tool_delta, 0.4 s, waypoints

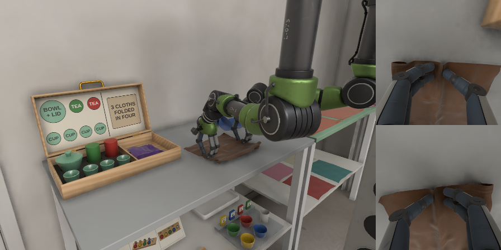R 244 423 1025, 1 100 -1, 63 -1 -78, 19, tips 0 -19 145, 12 18 147, -12 17 147. L 72 423 882, 1 100 -2, -65 2 76, 16, tips 0 17 146, 12 -16 147, -12 -16 147. Base. Camera 1290, 0 32 95, 100 1 0

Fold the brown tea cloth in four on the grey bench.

R501501503499500500488t500506501i500493500m500492500 L500499503501500500484t500492500i500509499m500510499 B500500500
